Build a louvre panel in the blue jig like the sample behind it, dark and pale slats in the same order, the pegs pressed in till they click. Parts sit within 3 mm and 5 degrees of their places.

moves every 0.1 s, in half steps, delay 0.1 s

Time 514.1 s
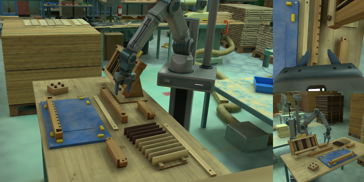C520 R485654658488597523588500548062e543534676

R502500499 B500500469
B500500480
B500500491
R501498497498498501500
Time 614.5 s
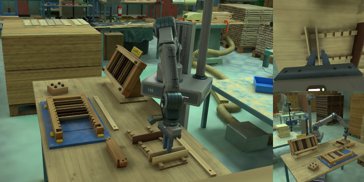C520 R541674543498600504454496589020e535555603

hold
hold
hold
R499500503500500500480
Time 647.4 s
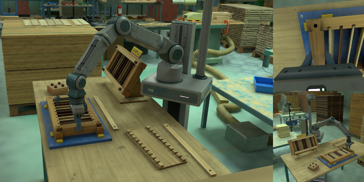C520 R438672581500600499464500593039e482560636

R500510500e496508497
R500510500e496508497
R500510500e496508497
R500510500e498508496
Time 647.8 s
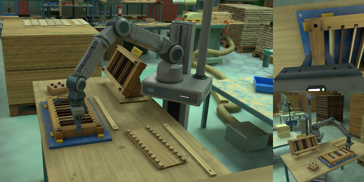C520 R438674581500600499464500593039e481562636

R500510500e498508496
R500508500e497506499
R500504500
hold
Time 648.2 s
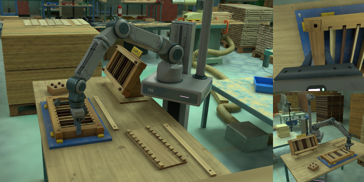C520 R438676581500600499464500593039e480563636

hold
R500498500
hold
hold
hold
R500500500500500500510
R500500500500500500507
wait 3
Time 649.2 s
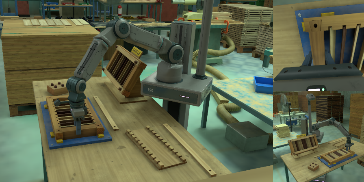C520 R438676581500600499464500593039e480563636

hold
R500496500
R500478500
R499458503
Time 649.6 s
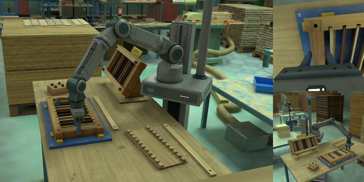C520 R438676581500600499464500593046e480563636

R503442512500506500500
R509442527500514500500
R512458543500526500500
R517480558502534499500
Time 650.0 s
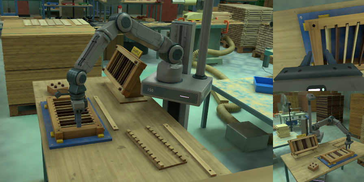C520 R439665583499600499469501595046e483555639

R521494566502536499500
R521500566500536500500
R520502568500538500500
R520502568502538499500
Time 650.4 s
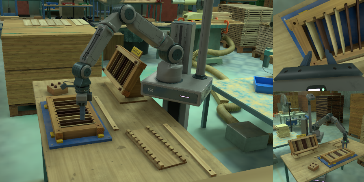C520 R443663596499600499494501600046e487545644

R519502566502538499500
R521502566500538500500e510474526
R522504567500538500500
R520502568502538499500
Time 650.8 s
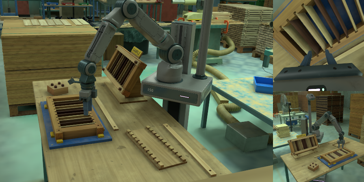C520 R447664610500600500522500598046e490539649

R519502566502538499500
R521502566500538500500
R522502567500536500500
R520502568500538500500
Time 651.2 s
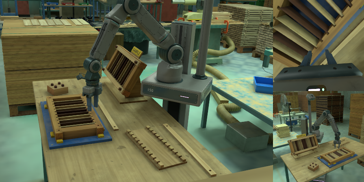C520 R451664624500600500548500588046e492534654

R519504566500538500500
R522504567502538499500
R522502567502538499500
R521502566500538500500
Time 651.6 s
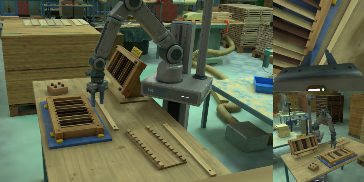C520 R455665639500600500570500571046e494530658

R521504566500536500500
R519506566502536499500
R518518560502534499500
R516532550500530500500
